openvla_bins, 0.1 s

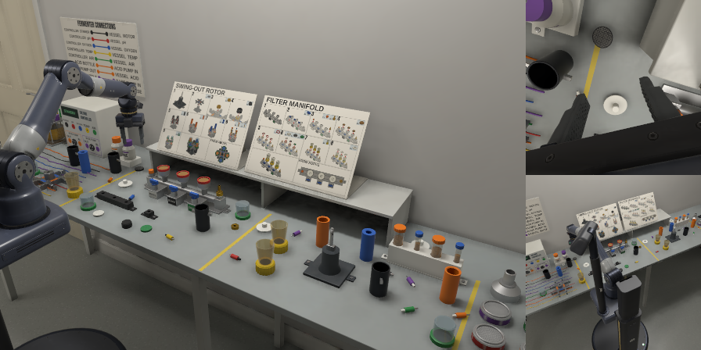R -560 -146 1939, 1 91 42, 100 -2 1, 64. Base. Camera 853, -1 -90 -43

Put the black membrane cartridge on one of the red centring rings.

127 135 143 127 122 125 148 128 128 128
